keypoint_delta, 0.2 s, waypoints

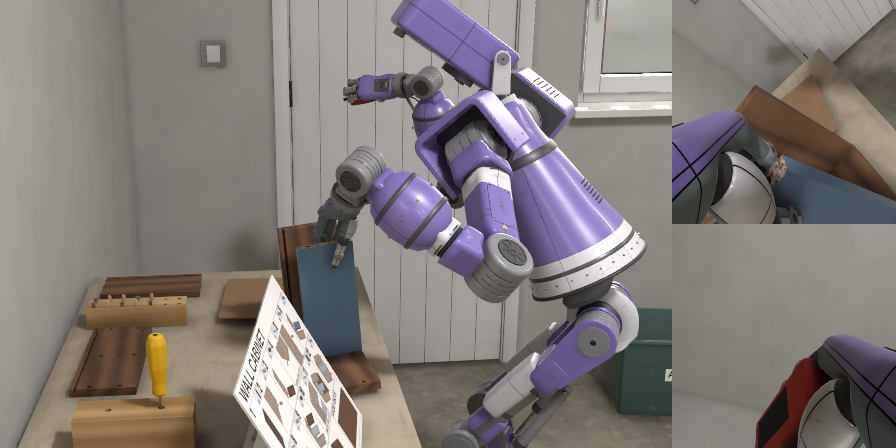R 61 400 2433, -33 34 88, -94 -17 -29, 35, tips 3 22 122, 21 69 125, 5 75 126, -14 65 122. L -8 572 1642, -21 98 -4, 22 0 -98, 11, tips 15 -33 124, 21 -59 125, 4 -60 125, -12 -59 122. Base. Camera 791, 0 29 96, 100 1 0

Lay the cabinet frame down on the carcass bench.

R500499500486498495513502504t508548477i499472488m499480493r503495498 L458492491527504515531505494t502481493i499511496m500505498r500505499 B500500500
